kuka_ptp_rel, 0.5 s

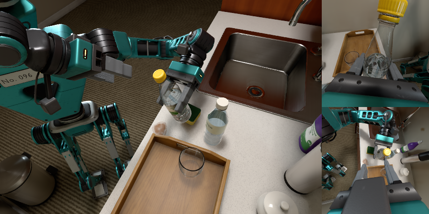R joints 118 -4 -79 84 -52 58 122, 278 243 321, -18 68 -71, 57 66 49, 51. L joints -37 49 69 125 -58 83 -56, 297 359 178, 55 -70 -46, -83 -52 -21, 56. Torso joints 197. Camera 631 242 616, -60 16 -78, 33 94 -6

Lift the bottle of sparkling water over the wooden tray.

R: PTP_REL {A1 11.15, A2 -1.74, A3 -4.55, A4 -3.77, A5 -0.51, A6 10.65, A7 8.97}
L: PTP_REL {A1 0.68, A2 12.30, A3 -10.05, A4 7.17, A5 -2.51, A6 -10.48, A7 3.67}
L: GRIP(52.5)
